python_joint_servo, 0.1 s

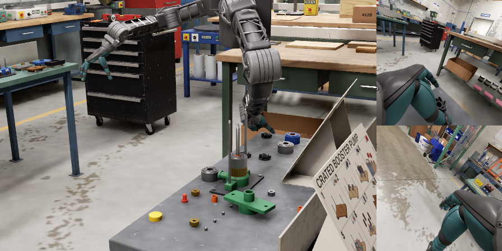R joints 67 44 -79 99 -138 67 -119, 612 -174 208, 0 0 -100, 100 0 0, 96, tips 15 -12 123, 21 106 124, 4 106 125, -13 107 122. L joints -14 68 -81 125 86 -15 -40, -87 99 37, -67 -35 -66, -46 89 0, 47, tips 15 -4 124, 15 -89 125, 7 -43 74, -10 -40 66. Torso joints 387. Base. Camera 277 2028 663, -3 -95 -30, -100 4 -2
right.servo_j([1.176, 0.774, -1.383, 1.730, -2.415, 1.165, -2.077])
right.gripper.move(0.096)
right.move_thumb(0.015, -0.012, 0.123)
right.move_index(0.021, 0.106, 0.124)
right.move_middle(0.004, 0.106, 0.125)
right.move_ring(-0.013, 0.107, 0.122)
left.servo_j([-0.249, 1.195, -1.406, 2.183, 1.508, -0.258, -0.701])
left.gripper.move(0.047)
left.move_thumb(0.015, -0.004, 0.124)
left.move_index(0.015, -0.089, 0.125)
left.move_middle(0.007, -0.043, 0.074)
left.move_ring(-0.010, -0.040, 0.066)
torso.move(0.387)
base.move(0.000, 0.000, 0.000)

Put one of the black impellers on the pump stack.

left.servo_j([-0.248, 1.190, -1.405, 2.177, 1.508, -0.259, -0.702])
left.move_index(0.015, -0.090, 0.125)
left.move_ring(-0.010, -0.040, 0.065)
